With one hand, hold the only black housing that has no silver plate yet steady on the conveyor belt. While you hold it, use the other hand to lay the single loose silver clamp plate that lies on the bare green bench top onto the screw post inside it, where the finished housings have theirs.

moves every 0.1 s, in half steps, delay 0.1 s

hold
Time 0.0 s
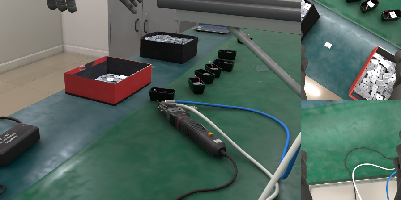C523 R453523392500600500551500586126t500425645i523574647m500574647r477574647e383492433 L487549578568573503502502400126t500576645i523426647m500426647r477426647e402490648

Ri500503499r500503499
Ri500511495r500511495
Ri500517491r500517491
Ri500520489r500520489
hold
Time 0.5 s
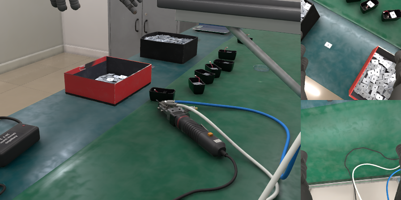C523 R453523392500600500551500586126t500425645i523589640m500574647r477589640e383492433 L487549578568573503502502400126t500576645i523426647m500426647r477426647e402490648

Ri500513491r500513491
Ri500507494r500507494
hold
Rt500501500i500504496m500499500r500504496 Lt500499500i500501500m500501500r500501500
R500502502502504500500t500509500m500491500 L502500496500500502500t500491500i500509500m500509500r500509500
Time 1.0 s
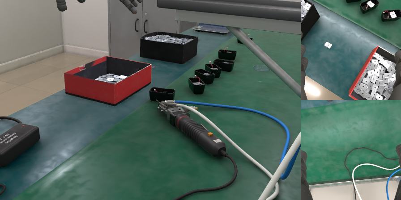C523 R453523392500600500551500586126t500424645i523599633m500573647r477599633e383492433 L487549578568573503502502400126t500576645i523426647m500426647r477426647e402490648

R501508506506510497500t500512500m500488500 L507502487500500504500t500488500i500512500m500512500r500512500
R501512510512516497500t500511500m500489500 L510504481501502506500t500489500i500511500m500511500r500511500
R501518514516520497500t500509499m500490499 L512504473501504508500t500491500i500511500m500511500r500511500
R501520516518524498500t500508499m500489499 L511506469501504510500t500493500i500511500m500511500r500511500
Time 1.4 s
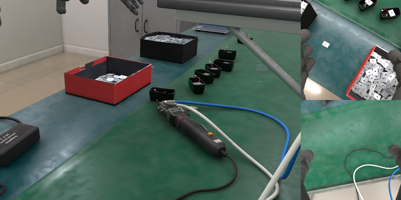C523 R453526394502600508561492579105t500437645i523599633m500560647r477599633e382493432 L489550574565576502500503400107t500563645i523439647m500439647r477439647e400499642

R500522518520528498500t500507500m500489500 L513508465499504510500t500494500i500511500m500511500r500511500
R502520520520530498500t500506500m500488500 L515508463499506510500t500494500i500511500m500511500r500511500
R502522522520530498500t500507500m500487500 L517506462499506510500t500493500i500511500m500511500r500511500
R504522522522528498500t500508500m500488500 L517506464499506512500t500492499i500511500m500511500r500511500
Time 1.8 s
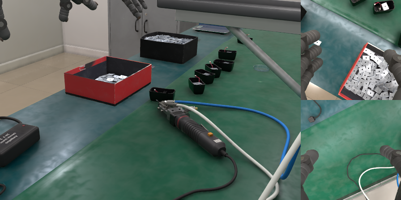C523 R454530399507597521576481562085t500444645i523599633m500546647r477599633e379495431 L492551566558581499496502400087t500557646i523453647m500453647r477453647e400511630

R504522520522528498500t500509500m500490500 L517508464501506512500t500491499i500511500m500511500r500511500
R504522518520530498500t500509500m500495500 L519508464501504510500t500491500i500510500m500510500r500510500
R504522520520530498500t500509500m500496500 L519506464501504510500t500490500i500505500m500505500r500505500
R506522520522528498500t500509500 L519506464501504512500t500490500i500504500m500504500r500504500
